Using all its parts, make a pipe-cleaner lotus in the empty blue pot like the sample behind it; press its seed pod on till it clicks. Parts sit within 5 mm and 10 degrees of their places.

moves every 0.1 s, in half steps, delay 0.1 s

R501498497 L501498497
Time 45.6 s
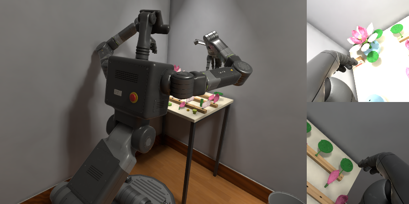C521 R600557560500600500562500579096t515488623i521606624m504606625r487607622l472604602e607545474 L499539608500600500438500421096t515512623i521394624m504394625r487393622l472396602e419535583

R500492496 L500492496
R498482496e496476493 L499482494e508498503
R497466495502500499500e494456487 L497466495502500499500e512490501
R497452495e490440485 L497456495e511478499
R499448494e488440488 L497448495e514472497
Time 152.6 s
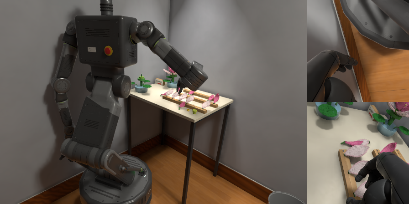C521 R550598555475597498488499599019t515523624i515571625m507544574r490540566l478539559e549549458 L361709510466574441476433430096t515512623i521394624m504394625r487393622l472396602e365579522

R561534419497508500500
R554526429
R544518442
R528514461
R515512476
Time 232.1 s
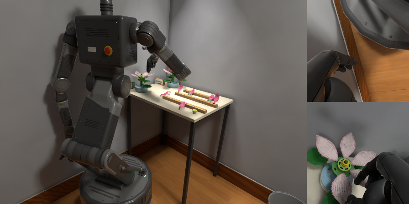C521 R496576614482598489473506596009t515529623i516562624m506544573r490540565l479539559e547558535 L361709510466574441476433430096t515512623i521394624m504394625r487393622l472396602e365579522

R583550467490470493500t499498501i499504501m500500502r500500501l500500501
R576562471491470492500t500502500i500498500m499500500
R568574477492474493500t500498501i500503501m500500501
R558582484492476493500
R546584491494484495500
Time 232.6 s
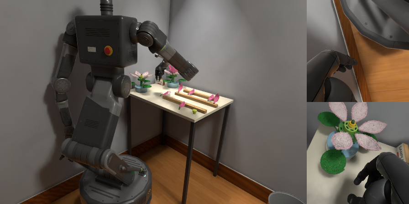C521 R516591606492597478451515586010t515529624i516564625m506543574r490540566l479539559e555555525 L361709510466574441476433430096t515512623i521394624m504394625r487393622l472396602e365579522

R533576498498490497500
R520560500
R510544500
R503524500
hold
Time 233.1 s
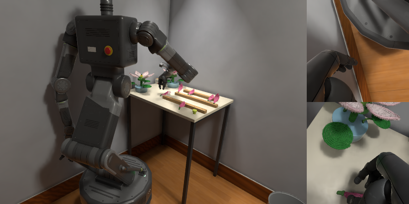C521 R522607604495597476446518582012t515528625i516566626m506543575r490540566l479539559e554557522 L361709510466574441476433430096t515512623i521394624m504394625r487393622l472396602e365579522

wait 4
R498500501
hold
hold
hold
R498512501497498500500
R499526498496498501500
R499538496
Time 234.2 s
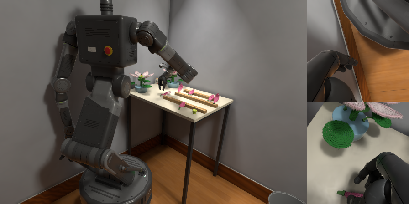C521 R522608604495597476445518582012t515528625i516566626m506543575r490540566l479539559e553558522 L361709510466574441476433430096t515512623i521394624m504394625r487393622l472396602e365579522

R500542493497500502500
R500540493
R499530496
R500516497
hold
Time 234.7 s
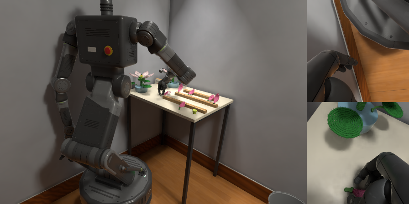C521 R522617602494596473445519581012t515528625i516566626m506543575r490540566l479539559e551560521 L361709510466574441476433430096t515512623i521394624m504394625r487393622l472396602e365579522

Ri499500500
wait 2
Rt500507500i501494500
hold
Ri501493500
Rt500506500i501493500
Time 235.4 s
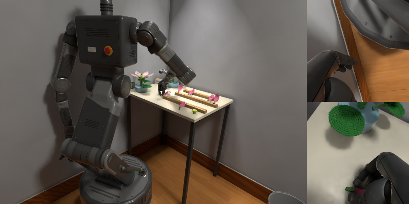C521 R522618602494596473445519581004t515533625i516561626m506543575r490540566l479539559e551561521 L361709510466574441476433430096t515512623i521394624m504394625r487393622l472396602e365579522

Rt500506500i500494500
Rt500502499
Rt500506498i500494498m500500499r500500499
Rt501510496i502490496m500500497r500500497l500500497
R498490501499498498500l501500497
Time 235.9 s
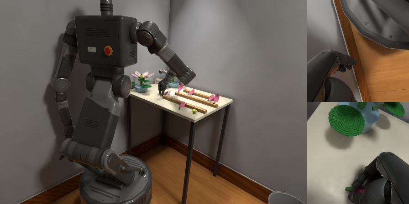C521 R522618602494596473445519581000t515535625i516557626m506543574r490540566l479539559e551561521 L361709510466574441476433430096t515512623i521394624m504394625r487393622l472396602e365579522

R498470504500494497500t501512497i502489497m500500497r500500497
R492450506505486496500t501511497m500500497r500500497l501501497
R485436506508478494500m500500497
R476430505511470492500
R472432503513464490500m500500497r500500497l500500498
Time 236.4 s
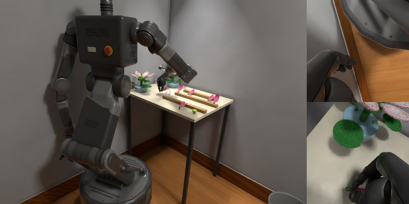C521 R520607603501597477437518575000t515536625i516557627m506543569r490540561l479540555e553558522 L361709510466574441476433430096t515512623i521394624m504394625r487393622l472396602e365579522

R467436502513462490500
R466440501514462492500
R463444500514464495500i501489496m500500497r500501498l500501498
R463450498514464495500
R462454499514464495500
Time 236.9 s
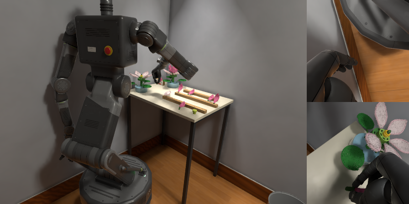C521 R512592603513599492417515553000t515536625i516557626m506543566r490540558l479540552e555554527 L361709510466574441476433430096t515512623i521394624m504394625r487393622l472396602e365579522

R462456499516464495500t502511497m500501498r500501499l500501499
R462458499516462498500
R460460497516462498500
R462462499516464501500m500501499r499501499
R460464497516464501500
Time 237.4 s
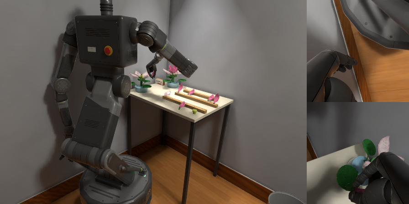C521 R502581603517598511404513526000t515535625i516556626m507545563r490541557l478542551e555552531 L361709510466574441476433430096t515512623i521394624m504394625r487393622l472396602e365579522

R462464499517464502500
R462468499517464502500
R462468499515462504500
R460470500515462504500
R460472503516464505500
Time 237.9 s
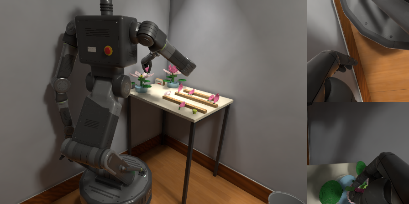C521 R491573603508595529401510496000t515535625i516556626m507545563r490542556l478542551e554550535 L361709510466574441476433430096t515512623i521394624m504394625r487393622l472396602e365579522

R460474503515464506500
R458474504514464509500
R458476507514464509500
R456478511514464509500
R456482515513464510500
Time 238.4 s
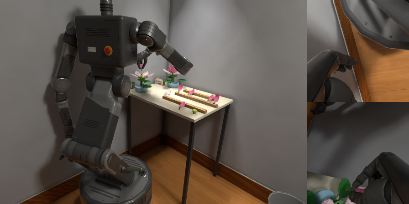C521 R480566605491590542406506466000t515535625i516556626m507545563r490542556l478542551e550550541 L361709510466574441476433430096t515512623i521394624m504394625r487393622l472396602e365579522

R457488523513462510500
R461496532514462512500
R470508540512464513500
R483520548510464513500
R500530553510464513500
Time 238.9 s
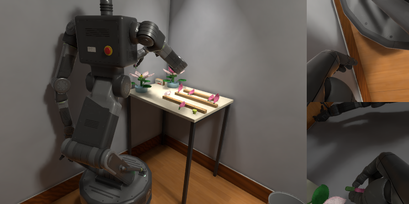C521 R469565612468583545421503438000t515535625i516556626m507545563r490542556l478542551e543551549 L361709510466574441475433430096t515512623i521394624m504394625r487393622l472396602e365579522

R515536556511464514500
R525542556509464516500
R532544556508464514500
R534544552507468512500
R534540545506474511500
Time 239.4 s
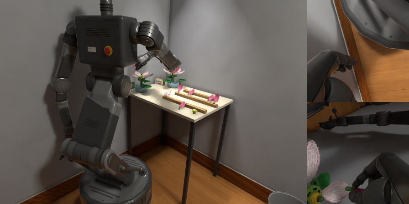C521 R473575625445575537445500417000t515535625i516556626m507545563r490542556l478542551e534549558 L361709510466574441476433430096t515512623i521394624m504394625r487393622l472396602e365579522

R526536531503482508500
R516532518502490503500
R508526507
R504514502
R503504500500500500500
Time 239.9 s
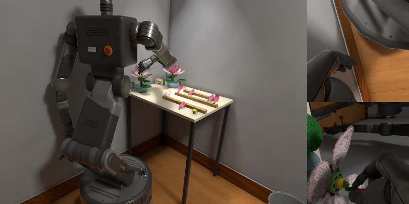C521 R477583630437571532455500411000t515535625i516556626m507545563r490542556l478542551e527545564 L361709510466574441475433430096t515512623i521394624m504394625r487393622l472396602e365579522

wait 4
R503500500
hold
R503500500
hold
hold
R507502502494496502500
R510504503487494502500
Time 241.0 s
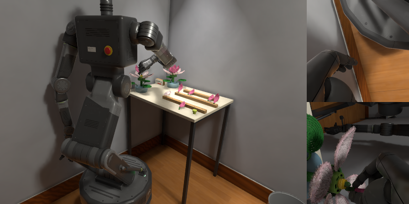C521 R477583630437571532455499411000t515535625i516556626m507545563r490542556l478542551e527546564 L361709510466574441475433430096t515512623i521394624m504394625r487393622l472396602e365579522

R507506502490496503500
R504506502
R503506500
hold
R502502499
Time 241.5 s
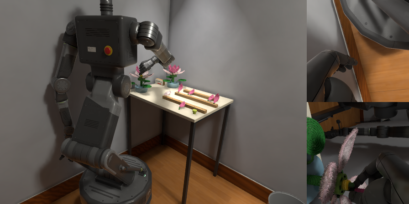C521 R478584630435572526457494410000t515535625i516556626m507545563r490542556l478542551e524543567 L361709510466574441475433430096t515512623i521394624m504394625r487393622l472396602e365579522

R503502498
R501502502
R501502504
hold
R503502500
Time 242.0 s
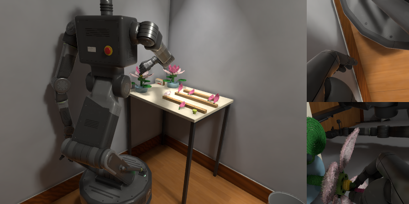C521 R478585631435572526457494410000t515535625i516556626m507545563r490542556l478542551e524543567 L361709510466574441475433430096t515512623i521394624m504394625r487393622l472396602e365579522

hold
R502502499
hold
hold
hold
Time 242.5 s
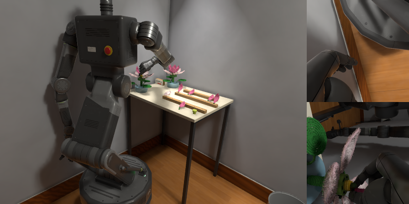C521 R478585630435572526457494410000t515535625i516556626m507545563r490542556l478542551e524544567 L361709510466574441475433430096t515512623i521394624m504394625r487393622l472396602e365579522

hold
R503504500
R501508502499498498500
R501510502498494497500
R501508502498490497500
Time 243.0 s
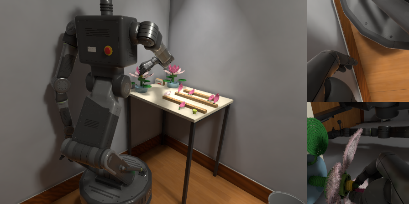C521 R478587630435572525458494410000t515535625i516556626m507545563r490542556l478542551e524543567 L361709510466574441476433430096t515512623i521394624m504394625r487393622l472396602e365579522

hold
hold
R503502500
hold
hold
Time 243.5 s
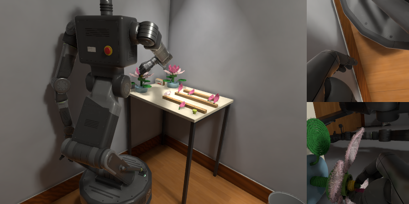C521 R478587630435573522461493408000t515536625i516557626m507545563r490542556l478542551e521541570 L361709510466574441475433430096t515512623i521394624m504394625r487393622l472396602e365579522

Rt502505498i501495498
Rt501500500i500499500
Rt500499500i500501500
Rt500498500i500501500
Rt500498500i500502500
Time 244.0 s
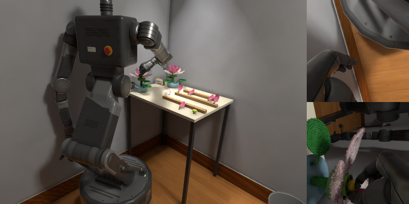C521 R478587630435573522461493408002t514535625i516558627m507545563r490542556l478542551e521541570 L361709510466574441475433430096t515512623i521394624m504394625r487393622l472396602e365579522

Rt501497500i500503500
Rt501495500i499506499m500498503r500500503l500499503
Rt501495500m500499504r500499504
Ri499504499m500499507r500498508l501498506
Ri500499500
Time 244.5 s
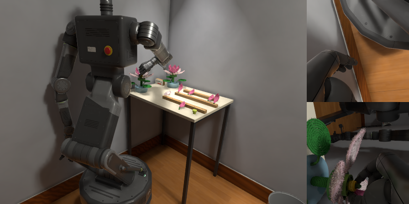C521 R478588630435573522461493408008t514530625i515564625m507544566r490541559l478541553e521541570 L361709510466574441475433430096t515512623i521394624m504394625r487393622l472396602e365579522

R504496499t501499500m500500503l500500503
R510488497t502499500m500500502r500500502l500500502
R516482495t501500500m500500502r500500502l500500502
R519480496t500502500l501499502
R515486496m499500502
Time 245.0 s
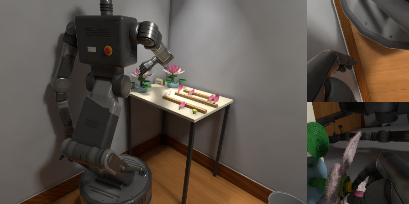C521 R480585630435573522461493408009t516529625i515562626m507544571r490540565l478539559e523542569 L361709510466574441475433430096t515512623i521394624m504394625r487393622l472396602e365579522

Rt499502500m499500502
R503498500
Rt500501500m500500502
hold
R504496499t500498500i500503500
R514484495500508500500t500492500i500508500e534500485
R525470486500516497500t500486500i500513500e562502466
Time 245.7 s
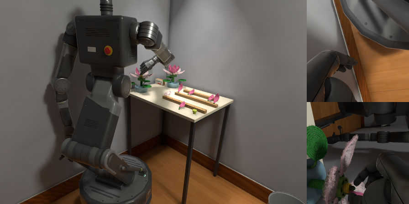C521 R482584629435573522461493408007t515531625i515562626m506544574r490540566l479539559e524541568 L361709510466574441475433430096t515512623i521394624m504394625r487393622l472396602e365579522

R538458477501524494500t500483500i499517500e580510447
R546452468501530494500t500487500e583516435
R550454463499536496500e582516426
R548456461499538496500
R547464462499538496500
